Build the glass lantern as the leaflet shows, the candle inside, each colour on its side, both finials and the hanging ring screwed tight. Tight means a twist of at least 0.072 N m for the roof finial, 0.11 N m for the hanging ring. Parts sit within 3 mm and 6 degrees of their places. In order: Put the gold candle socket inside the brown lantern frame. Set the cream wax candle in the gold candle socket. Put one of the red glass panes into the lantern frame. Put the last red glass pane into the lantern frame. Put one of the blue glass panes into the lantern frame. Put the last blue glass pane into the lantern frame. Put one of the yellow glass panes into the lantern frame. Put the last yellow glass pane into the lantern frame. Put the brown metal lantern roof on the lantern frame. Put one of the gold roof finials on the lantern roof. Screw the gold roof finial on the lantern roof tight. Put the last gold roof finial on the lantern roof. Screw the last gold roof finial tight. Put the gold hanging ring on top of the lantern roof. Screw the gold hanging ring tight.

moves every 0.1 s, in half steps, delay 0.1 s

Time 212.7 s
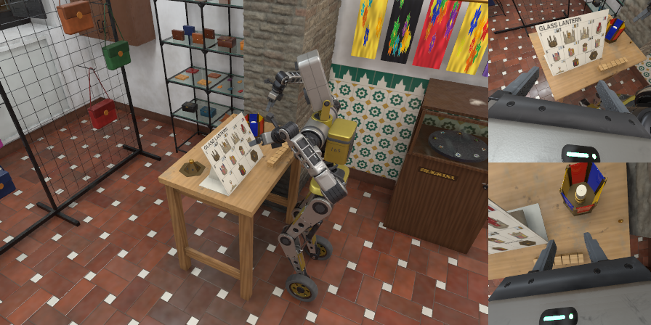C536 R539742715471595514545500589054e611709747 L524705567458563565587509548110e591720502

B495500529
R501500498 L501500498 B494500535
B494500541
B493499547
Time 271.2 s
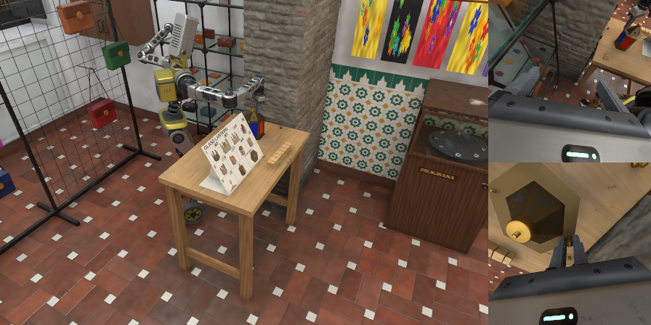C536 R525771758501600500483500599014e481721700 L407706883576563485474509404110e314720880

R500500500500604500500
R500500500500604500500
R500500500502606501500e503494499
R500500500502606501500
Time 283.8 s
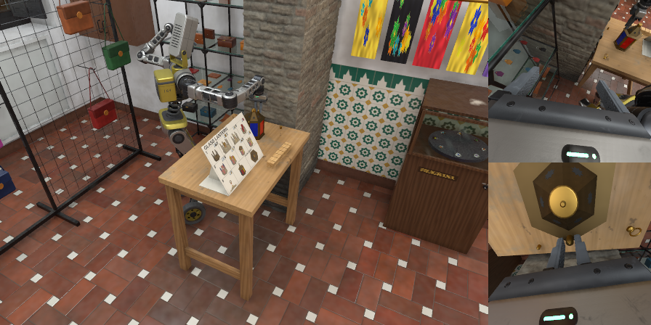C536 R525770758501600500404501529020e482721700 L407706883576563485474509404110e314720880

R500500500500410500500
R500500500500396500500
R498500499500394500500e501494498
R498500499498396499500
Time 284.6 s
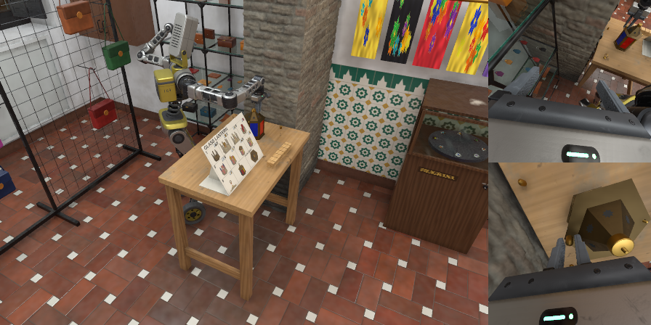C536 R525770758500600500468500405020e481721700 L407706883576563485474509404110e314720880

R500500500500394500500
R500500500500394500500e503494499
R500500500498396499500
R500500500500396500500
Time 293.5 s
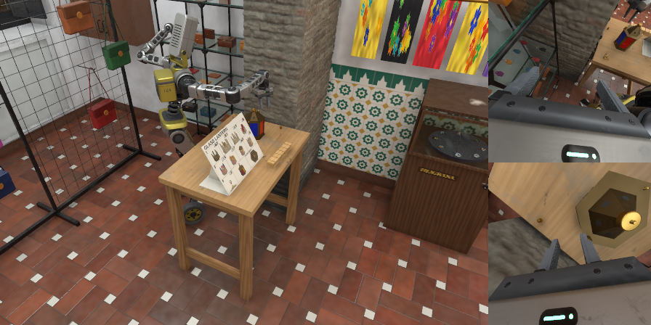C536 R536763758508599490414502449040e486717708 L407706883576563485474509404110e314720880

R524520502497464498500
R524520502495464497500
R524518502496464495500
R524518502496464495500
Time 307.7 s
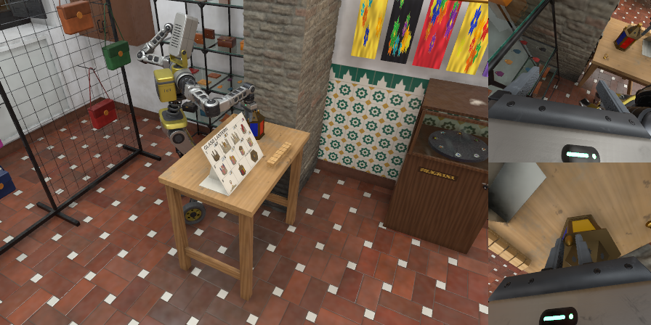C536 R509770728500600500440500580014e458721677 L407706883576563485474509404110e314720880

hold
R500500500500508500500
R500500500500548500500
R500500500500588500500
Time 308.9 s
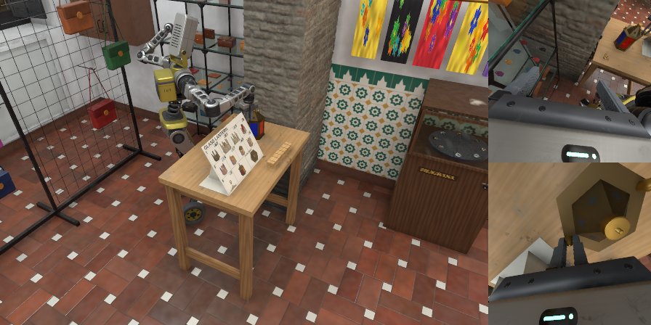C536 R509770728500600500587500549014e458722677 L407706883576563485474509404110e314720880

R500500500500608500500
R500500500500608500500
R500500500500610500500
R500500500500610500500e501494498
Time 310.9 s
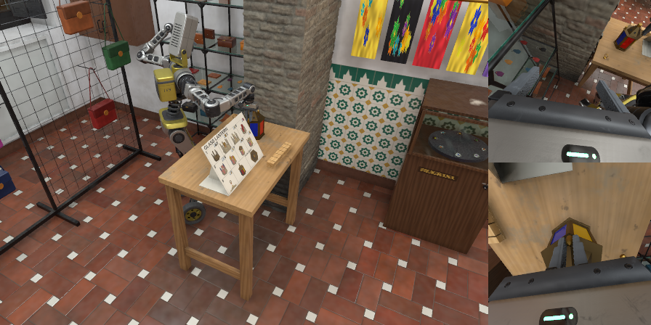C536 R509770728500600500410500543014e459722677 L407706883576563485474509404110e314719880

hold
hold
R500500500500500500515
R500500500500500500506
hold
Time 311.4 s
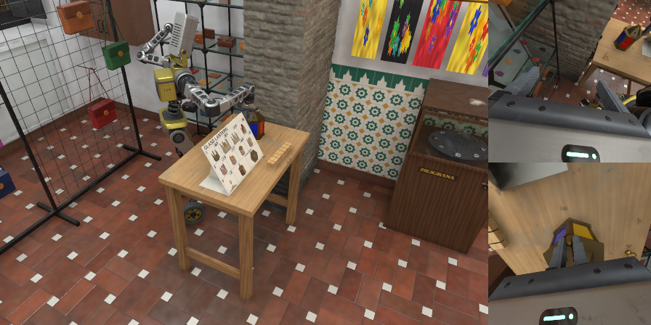C536 R509770728500600500411500546029e458722677 L407706883576563485474509404110e314719880

hold
hold
hold
R500500500500476500500
R500500500500434500500
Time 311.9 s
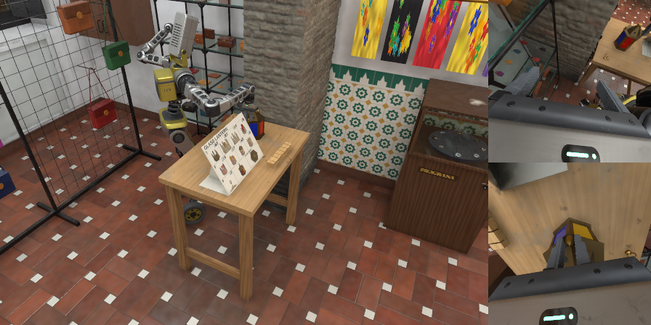C536 R509770728500600500410500544020e458722677 L407706883576563485474509404110e314719880

R500500500500404500500
R500500500500396500500
R500500500500396500500
R500500500500396500500
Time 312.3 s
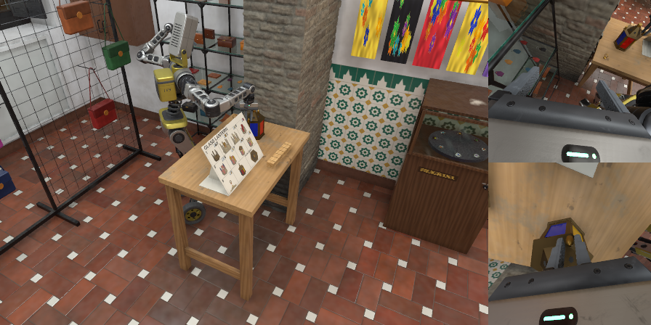C536 R509770728500600500403500475020e458722677 L407706883576563485474509404110e314719880

R500500500500394500500
R500500500500394500500
R500500500500396500500
R500500500500396500500
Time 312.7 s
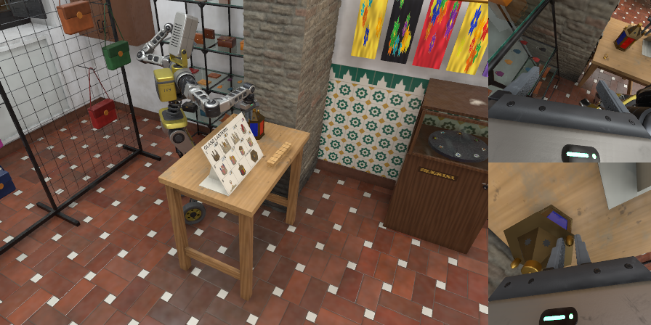C536 R509770728500600500451500413020e458722677 L407706883576563485474509404110e314719880

R500500500500394500500
R500500500500394500500
R500500500500396500500
R500500500500396500500
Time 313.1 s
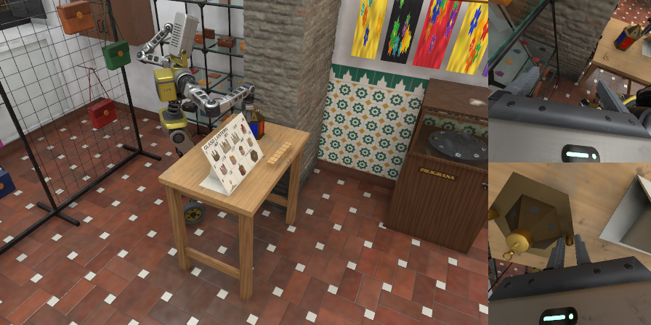C536 R509770728500600500528500404020e459723677 L407706883576563485474509404110e314719880

R502500501500394500500
R500500500500394500500
R500500500500396500500
R500500500500396500500
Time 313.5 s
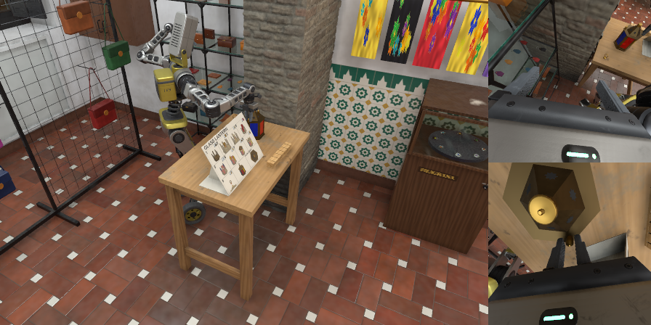C536 R509770728500600500584500445020e459723677 L407706883576563485474509404110e314719880

R500500500500394500500
R500500500500394500500
R500500500500396500500
R500500500500396500500
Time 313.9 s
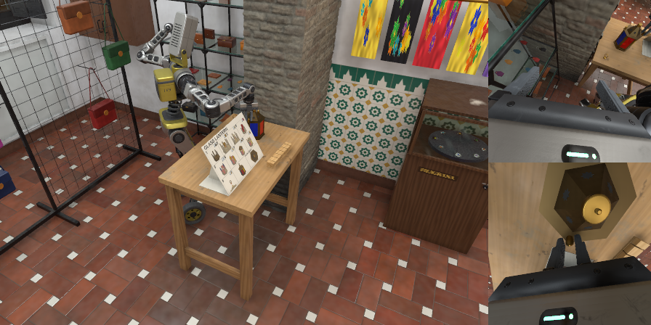C536 R509770728500600500595500532020e458723677 L407706883576563485474509404110e314719880

R500500500500396500500
R500500500500394500500
R500500500500394500500
R500500500500396500500
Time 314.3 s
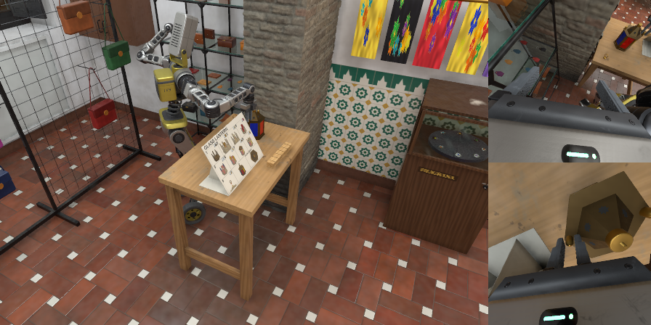C536 R509770728500600500543500590020e458723677 L407706883576563485474509404110e314719880

R500500500500420500500
R500500500499462502500
R500500500499490502500
hold
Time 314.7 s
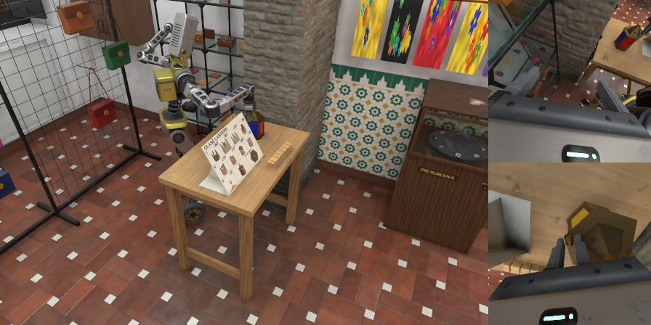C536 R509770728500600500497500600020e459723677 L407706883576563485474509404110e314719880

hold
R500500500500500500480
hold
hold
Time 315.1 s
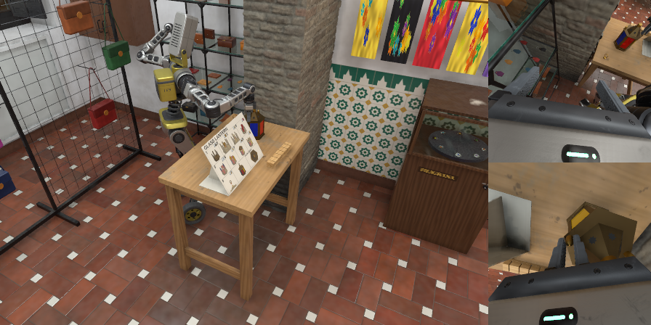C536 R509770728500600500497500600014e459723677 L407706883576563485474509404110e314719880

hold
R500500500500526500500
R500500500500568500500
R500500500500594500500
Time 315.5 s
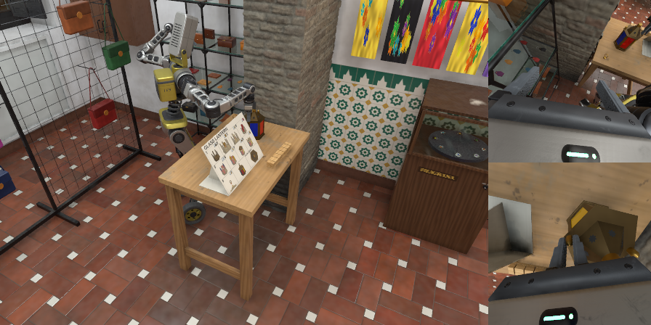C536 R509770728500600500521500598014e459724677 L407706883576563485474509404110e314719880

R500500500500602500500
R500500500500606500500
R500500500500606500500
R500500500500604500500
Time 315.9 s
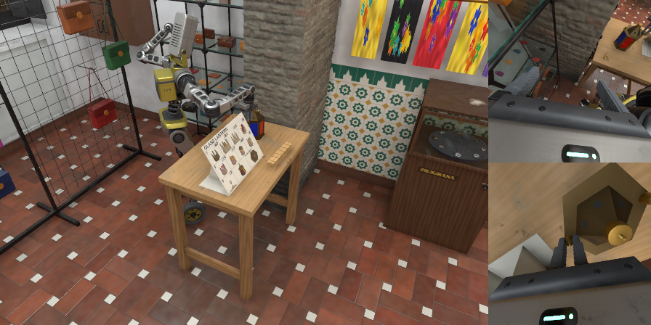C536 R509770728500600500585500553014e458724677 L407706883576563485474509404110e314719880

R500500500500604500500
R500500500500606500500
R500500500500606500500
R500500500500604500500
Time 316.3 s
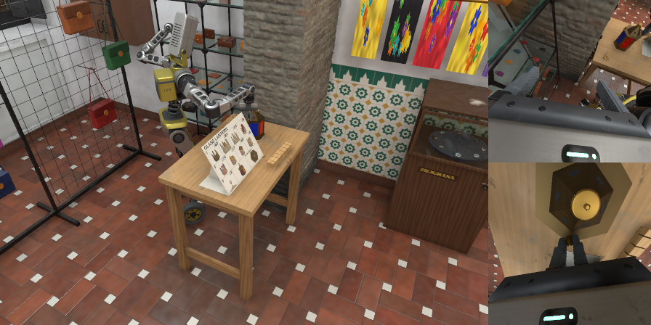C536 R509770728500600500597500476014e458724677 L407706883576563485474509404110e314719880

R500500500500604500500
R500500500500606500500
R500500500500606500500
R500500500500604500500
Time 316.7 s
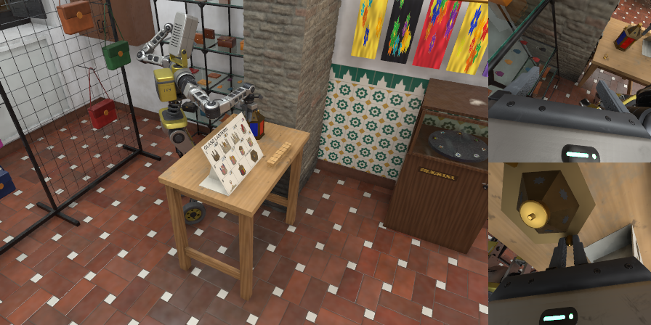C536 R509770728500600500550500413014e458724677 L407706883576563485474509404110e314719880

R500500500500604500500
R500500500500606500500e501492498
R500498500500606500500
R500498500500606500500
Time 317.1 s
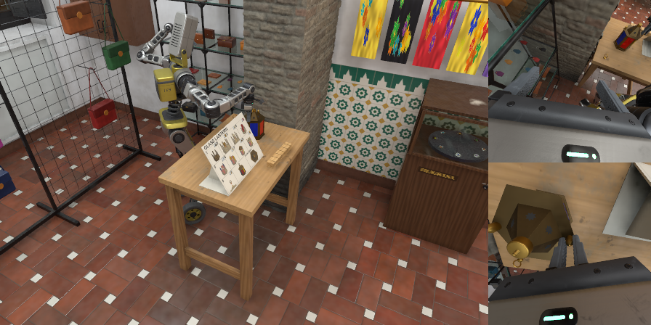C536 R509770728500600500482500402014e458724677 L407706883576563485474509404110e314719880

R500498500500604500500
R500498500500604500500
R500498500500606500500
R500498500500606500500
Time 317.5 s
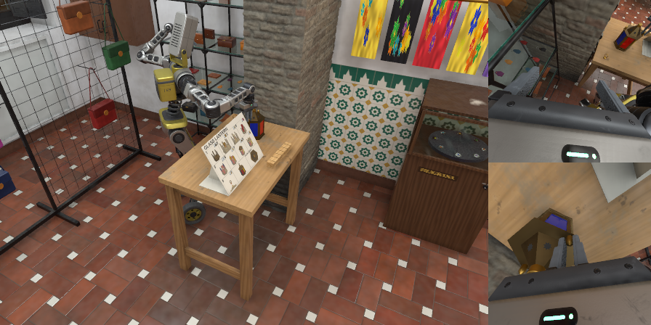C536 R509770728500600500412500453014e459724677 L407706883576563485474509404110e314719880

R500498500500604500500
R500498500500604500500
R500498500500606500500
R500498500500582500500
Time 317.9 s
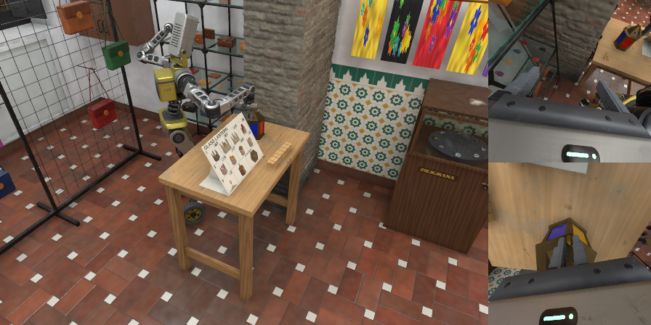C536 R509770728500600500402500521014e459724677 L407706883576563485474509404110e314719880

R500498500500538500500
hold
hold
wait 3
R500496500
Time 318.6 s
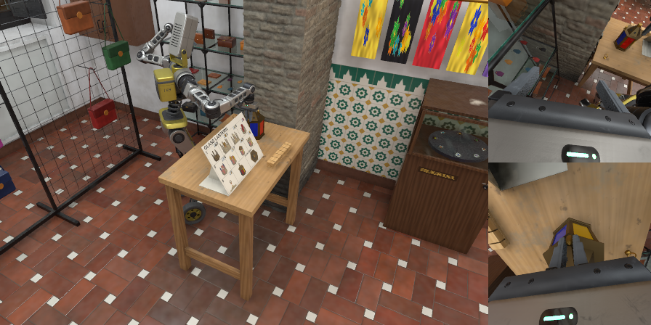C536 R509770728500600500411500546014e459724677 L407706883576563485474509404110e314719880

hold
hold
R500496500501500498514
R500496500501500498506
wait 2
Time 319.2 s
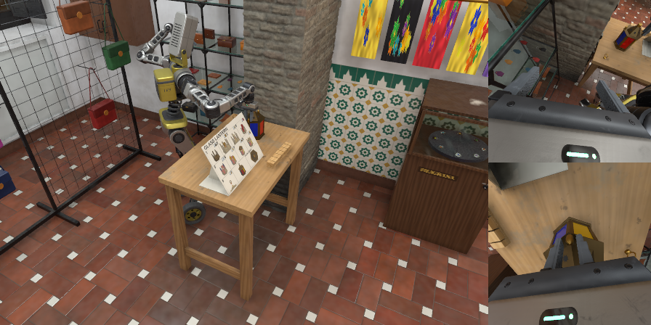C536 R509769728501600500411500546020e458724677 L407706883576563485474509404110e314719880

R500502500499476502500
R500502500499434502500
R500500500500406500500
R500500500500398500500
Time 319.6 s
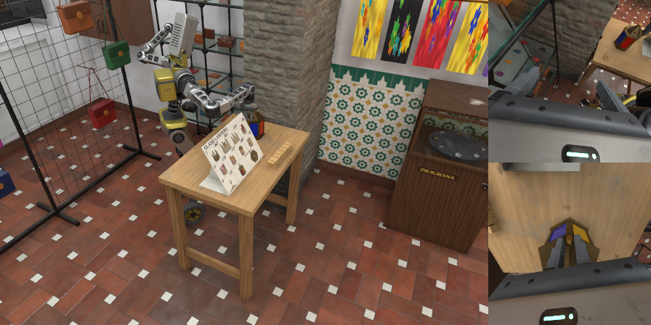C536 R509770728500600500400500505020e459724677 L407706883576563485474509404110e314719880

R498500499500396500500
R500500500500394500500
R500500500500394500500
R500500500500396500500
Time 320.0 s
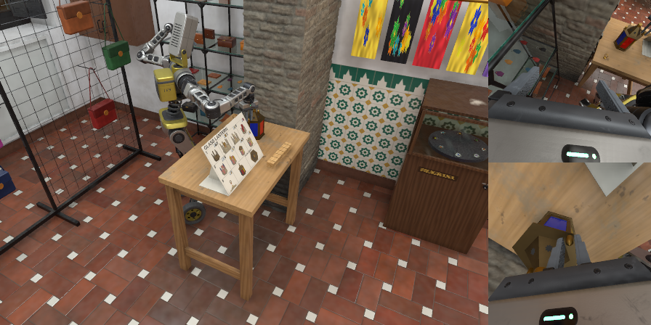C536 R509770728500600500427500432020e459724677 L407706883576563485474509404110e314719880

R500500500500396500500
R500500500500394500500e499492497
R500500500500394500500
R500500500501396498500
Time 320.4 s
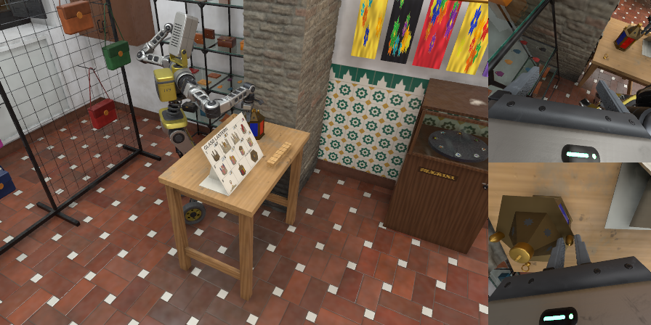C536 R509770728500600500488500401020e459724677 L407706883576563485474509404110e314719880

R500502500500396500500
R500500500500396500500
R500498500500396500500
R500500500500396500500
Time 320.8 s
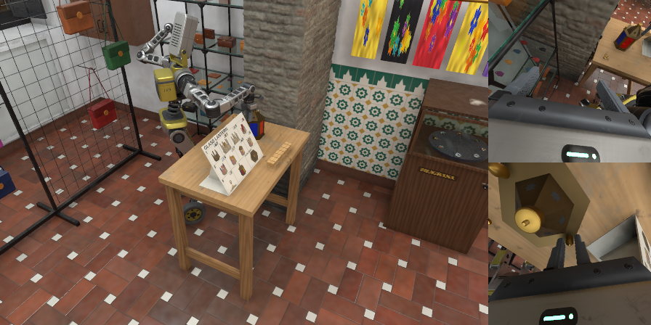C536 R509770728500600500570500429020e458724677 L407706883576563485474509404110e314719880

R500500500500394500500
R500500500500394500500
R500500500500396500500
R500500500500396500500
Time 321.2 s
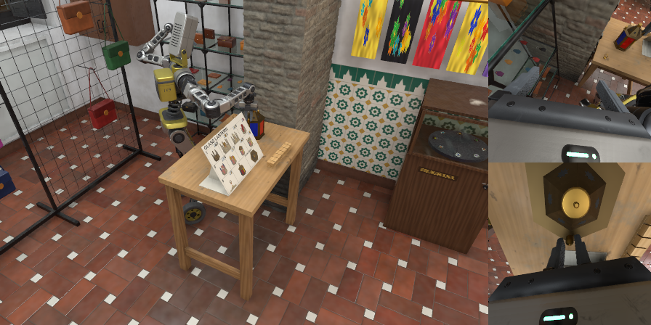C536 R509770728500600500600500501020e458724677 L407706883576563485474509404110e314719880

R500500500500396500500
R500500500500394500500
R500500500500394500500
R500500500500396500500
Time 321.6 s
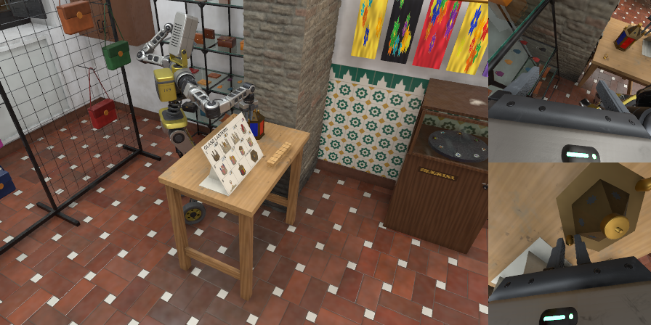C536 R509770728500600500575500566020e458724677 L407706883576563485474509404110e314719880

R500500500500396500500
R500500500500396500500
R500500500500418500500
R500500500500462500500
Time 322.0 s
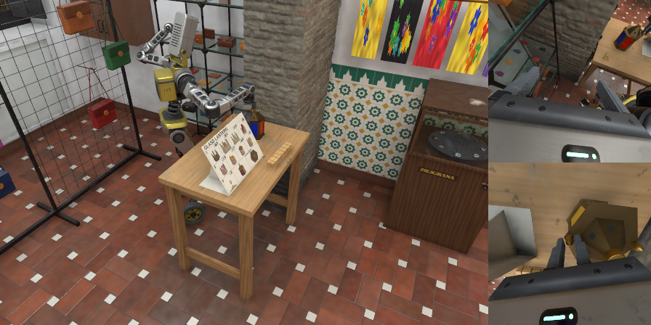C536 R509770728500600500503500600020e458724677 L407706883576563485474509404110e314719880

hold
R500500500500500500500
hold
R500500500500500500480
hold
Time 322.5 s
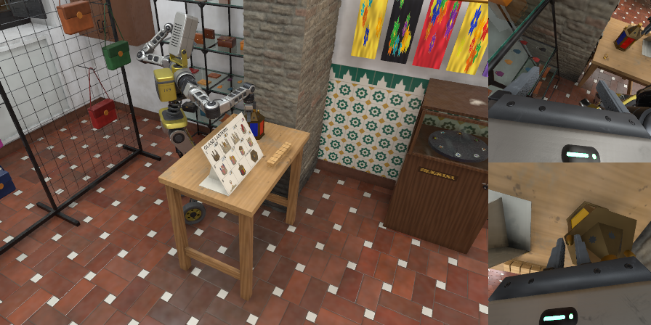C536 R509770728500600500499500600014e458724677 L407706883576563485474509404110e314719880

R500500500
hold
R500500500500524500500
R500500500500566500500
R500500500500594500500e501492498
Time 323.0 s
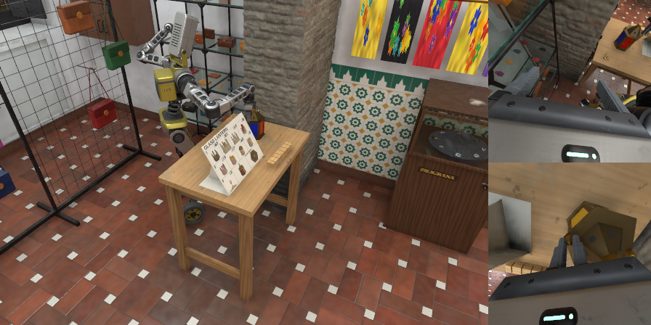C536 R509770728500600500506500600013e458724677 L407706883576563485474509404110e314719880

R500500500500604500500
R500500500500606500500
R500500500500604500500
R500500500500604500500
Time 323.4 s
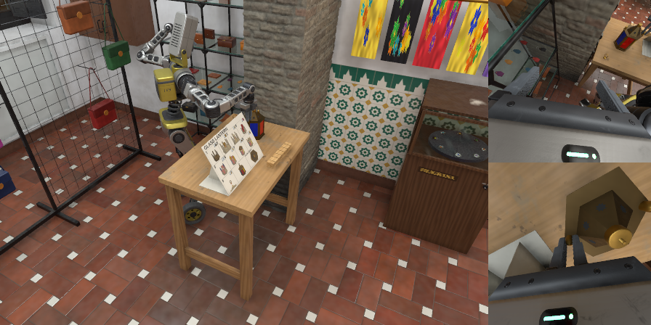C536 R509770728500600500573500568013e458723677 L407706883576563485474509404110e314719880

R500500500500604500500
R500500500500604500500
R500500500500606500500
R500500500500606500500
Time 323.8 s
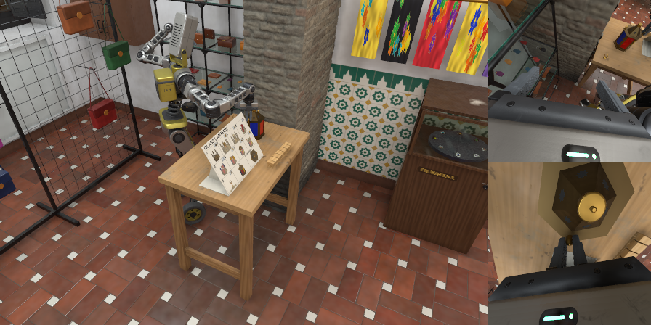C536 R509770728500600500599500485013e459724677 L407706883576563485474509404110e314719880

R500500500500604500500
R500500500500604500500
R500500500500604500500
R500500500500604500500
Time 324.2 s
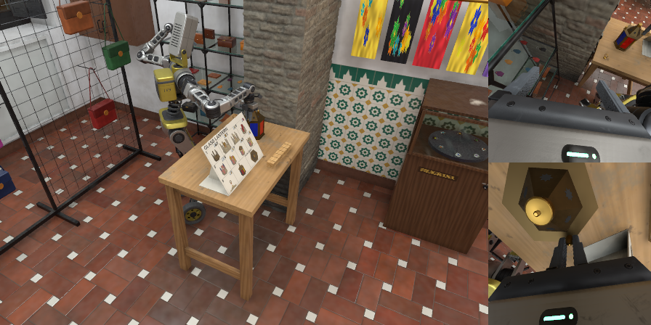C536 R509770728500600500558500419013e459724677 L407706883576563485474509404110e314719880

R500500500500606500500
R500500500500606500500
R500500500500604500500
R500500500500604500500
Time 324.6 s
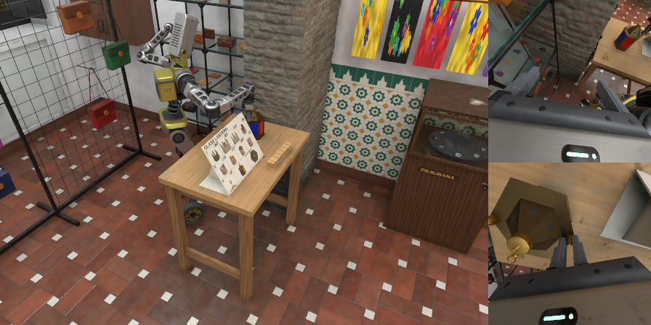C536 R509770728500600500482500402013e459724677 L407706883576563485474509404110e314719880

R500500500500604500500
R500500500500604500500e499492497
R500500500500606500500
R500500500500606500500
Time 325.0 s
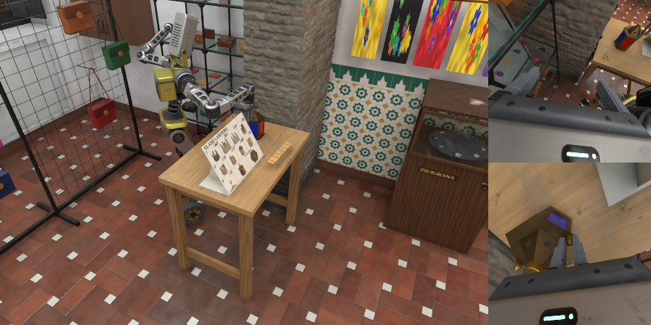C536 R509770728500600500417500444013e458723677 L407706883576563485474509404110e314719880

R500500500500604500500
R500500500500604500500
R500500500500604500500
R500498500500582500500
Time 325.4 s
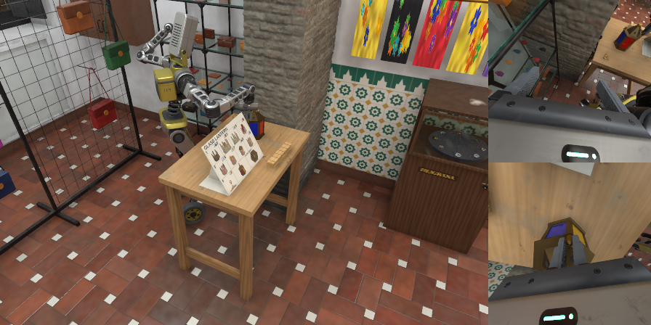C536 R509770728500600500402500520013e458724677 L407706883576563485474509404110e314719880

R500498500500540500500
hold
hold
R500498500500498500514
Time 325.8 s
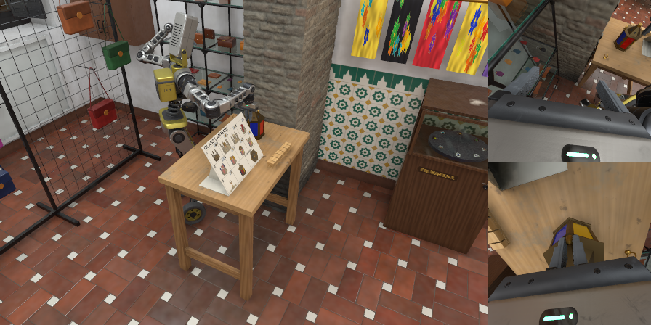C536 R509770728500600500411500546013e458724677 L407706883576563485474509404110e314719880

R500498500500500500507
R500498500500500500500
hold
R500502500500492500500
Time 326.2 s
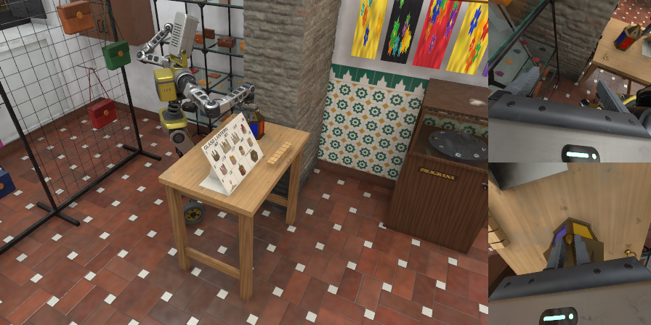C536 R509770728500600500411500546020e458724677 L407706883576563485474509404110e314719880

R500502500500456500500
R500500500500416500500
R500500500500398500500
R500500500500396500500
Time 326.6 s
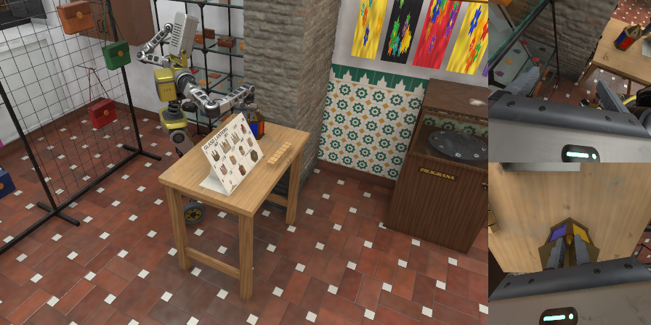C536 R509770728500600500401500514020e458724677 L407706883576563485474509404110e314719880

R500500500500396500500
R500500500500396500500
R500500500500396500500
R500500500500394500500
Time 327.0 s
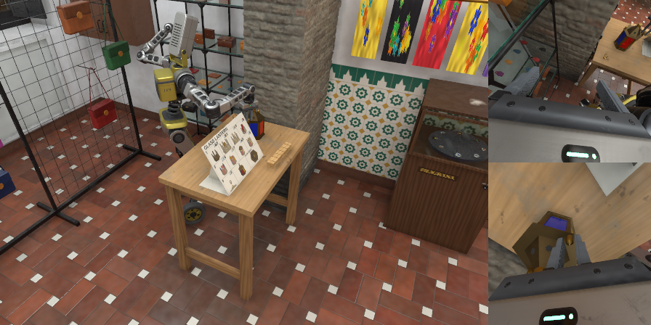C536 R509770728500600500427500432020e459724677 L407706883576563485474509404110e314719880

R500500500501394498500
R500500500501396498500
R500500500500396500500
R500500500500396500500
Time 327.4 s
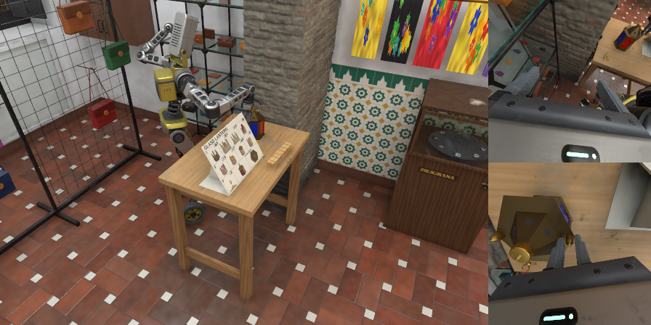C536 R509770728500600500488501401020e458724677 L407706883576563485474509404110e314719880

R500500500500396500500e501492498
R500500500500396500500
R500500500501396498500
R500500500500394500500
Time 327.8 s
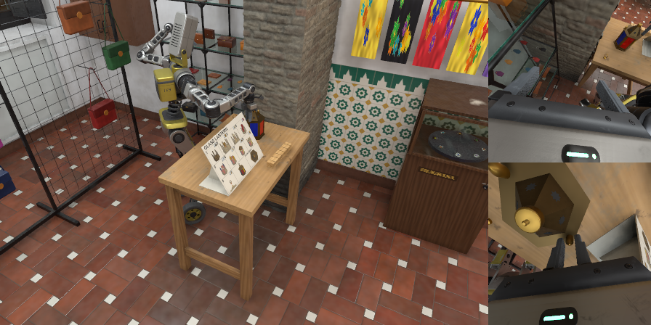C536 R509770728500600500563500422020e459723677 L407706883576563485474509404110e314720880

R500500500498394499500
R500500500500396500500
R500500500500396500500
R500500500500396500500
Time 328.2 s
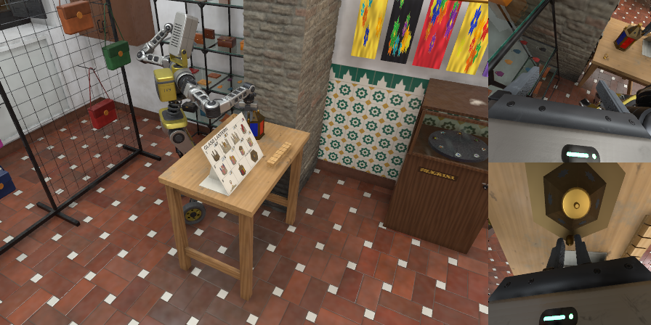C536 R509770728500600500600500491020e459724677 L407706883576563485474509404110e314719880

R500500500500396500500
R500500500500396500500
R500500500500394500500
R500500500500394500500
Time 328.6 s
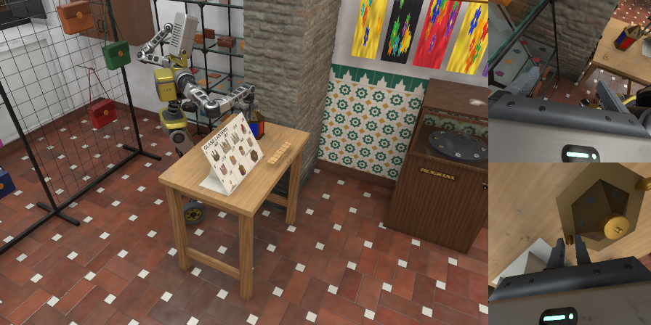C536 R509770728500600500569500572020e458724677 L407706883576563485474509404110e314719880

R500500500500396500500
R500500500500404500500
R500500500500440500500
R500500500500478500500
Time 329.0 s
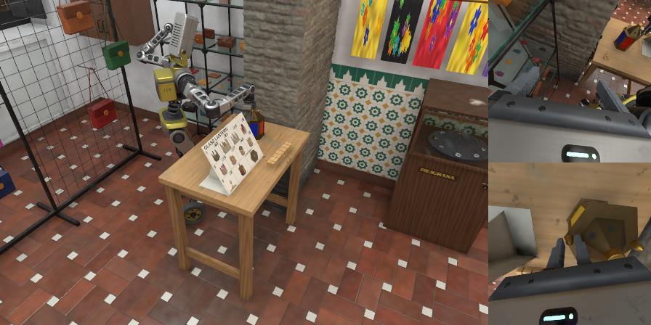C536 R509770728500600500508500600020e458724677 L407706883576563485474509404110e314719880

hold
hold
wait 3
R500502500
hold
